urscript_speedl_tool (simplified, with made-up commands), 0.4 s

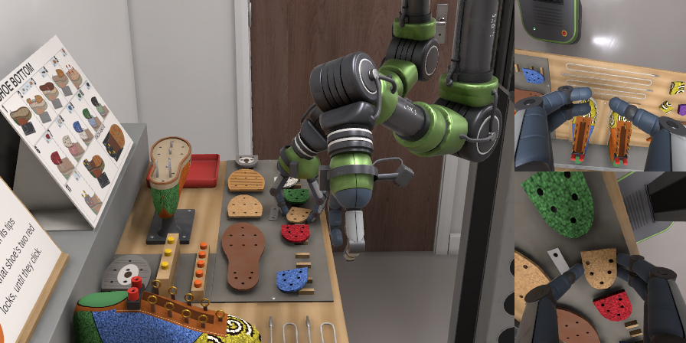R 80 692 1315, 0 100 0, 94 0 -34, 44, tips 0 -31 146, 12 30 147, -12 30 147. L 119 497 819, 0 100 0, 4 0 -100, 22, tips 0 20 130, 12 -19 131, -12 -19 131. Base. Camera 710, -1 41 91, 100 1 0

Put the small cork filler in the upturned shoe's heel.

right: speedl(in_tool([0.000, -0.001, -0.019, 0.00, 0.00, 0.00]), a=5)
right: rq_move(203)
right: set_thumb([0.000, 0.069, -0.027])
right: set_index([0.000, -0.052, -0.015])
right: set_middle([0.000, -0.052, -0.017])
left: speedl(in_tool([0.000, 0.000, 0.000, 0.00, 0.00, 0.00]), a=5)
left: rq_move(210)
left: set_thumb([0.000, 0.000, 0.000])
left: set_index([0.000, 0.000, 0.000])
left: set_middle([0.000, 0.000, 0.000])
set_base([0.000, 0.000, 0.000])
